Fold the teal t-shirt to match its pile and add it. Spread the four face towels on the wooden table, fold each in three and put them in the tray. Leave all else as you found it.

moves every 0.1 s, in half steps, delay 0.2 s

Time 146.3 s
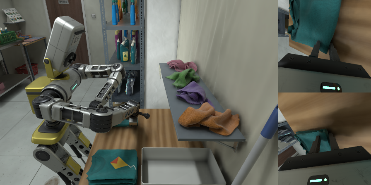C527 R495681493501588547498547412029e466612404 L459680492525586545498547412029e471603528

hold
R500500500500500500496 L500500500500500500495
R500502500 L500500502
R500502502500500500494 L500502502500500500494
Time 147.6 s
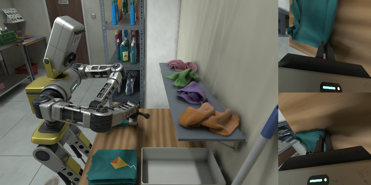C527 R495681493501588547498547412008e466612404 L459680492526585545498547412008e471603528

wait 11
R502490502496500499500 L499494504496500501500
R502478502492500499500 L499482508494500501500
R499464506490500499500 L499468510490500501500
R499456506488500500500 L499458510488500500500
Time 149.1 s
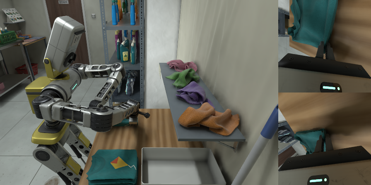C527 R495680493501589546498546411008e466611405 L458679493525586544498546411008e471603528

R501448504486500500500 L501450510486500500500
R501444504484500502500 L500446512486500500500
R501440504484500502500 L499442510486500502500
R499440504482502502500 L501442508484502502500
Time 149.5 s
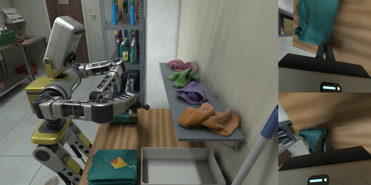C527 R495670494501593537498537407008e467604409 L458670495525590535498537407008e471597537

R499440504482504500500 L501444508482504500500
R500440502482504500500 L499444510482504500500
R500440502482504502500 L499442508484502502500
R500440500482504502500 L501442506484502502500
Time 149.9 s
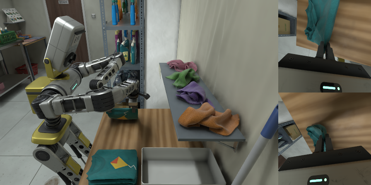C527 R495657495501597524496524403008e467594415 L458657497526594523496525403008e469591549

R500442498484504500500 L502442502482504502500
R500442498484506500500 L500442500484504500500
R501442496488508500500 L500442498488508500500
R499442494494512501500 L500442498492512501500
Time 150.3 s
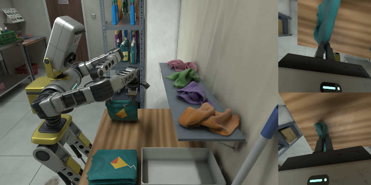C527 R495645495501599513493513401008e466586422 L458646498525596512494514401008e466586560

R500442488496514501500e483464504 L500440498494514501500
R500442486496516501500 L501440496496514501500
R498442482496516501500 L503440496496516501500
R497442477496514501500 L503442496496516501500
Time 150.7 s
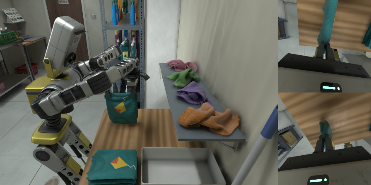C527 R495633494501600507485507401008e463579425 L458633498525597503486507401008e462582566

R497442473496514501500 L503442496496516501500
R498444471496514501500 L503442496496514501500
R498450471496514501500 L503444496496514501500
R497456473496512501500 L503450494496512501500e487480504
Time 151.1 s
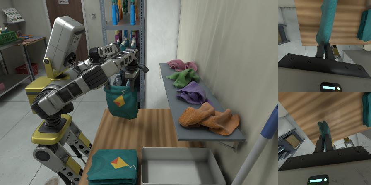C527 R495620489501600504474504404008e460572424 L459620497524597497474503403007e460579568

R497464477496510499500 L503462496498510500500e487480504
R498472484498508500500 L501472496498508500500e489484505
R499486492498504502500 L500484498e494490503
R501496496
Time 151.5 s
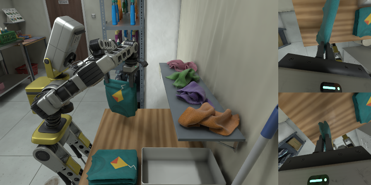C527 R494609483500600501465501406008e457568422 L459609496523597492465501406007e458575569

hold
hold
hold
hold
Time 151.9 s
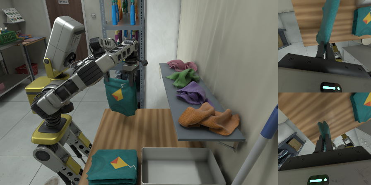C527 R494608482499600500464500407008e456567422 L459607496522597492464500407007e457574569

hold
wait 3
B500500499
B501500492
B504500478
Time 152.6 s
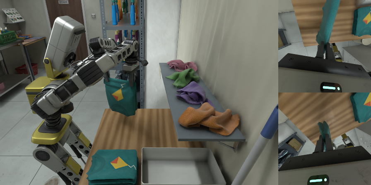C527 R494608482500600500464500407008e456567422 L459607496522597492464500407007e457574569

L500500498 B507500462
L503500496500502500500 B509500448
B511499439
R500500498 B512499432
